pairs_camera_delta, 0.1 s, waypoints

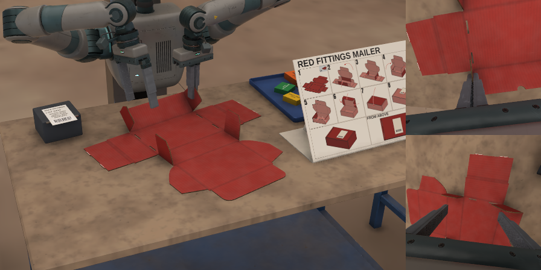R -179 -103 1746, 18 92 36, -58 -19 79, 128. L -34 -135 1981, -2 86 51, -80 29 -52, 2. Base. Camera 917, 1 -87 -49

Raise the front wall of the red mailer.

R: position x=+0 y=+3 z=+0 rotation rx=+0.0 ry=+0.0 rz=+0.0 | L: position x=+13 y=+14 z=-12 rotation rx=+16.3 ry=-5.8 rz=+10.6 grip=-2 | base forward=+0 left=+0 turn_left=+0.0
